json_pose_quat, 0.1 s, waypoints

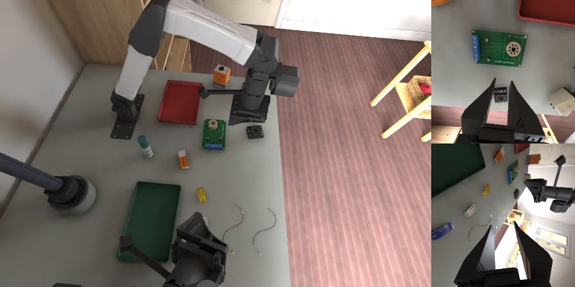R 346 -64 125, 36 78 -51, -2 55 83, 42. L 413 267 74, -1 -1 -100, 9 100 -1, 29. Camera 373 -159 631, 0 51 -86, 100 8 4
{"right": {"position": [0.346, -0.064, 0.125], "rotation": [0.167, 0.076, 0.865, 0.467], "gripper": 0.042}, "left": {"position": [0.413, 0.267, 0.074], "rotation": [0.007, -0.046, -0.999, 0.006], "gripper": 0.029}}

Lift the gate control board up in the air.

{"right": {"position": [0.344, -0.065, 0.123], "rotation": [0.165, 0.077, 0.866, 0.466]}, "left": {"position": [0.413, 0.268, 0.073], "rotation": [0.010, -0.049, -0.999, 0.010]}}
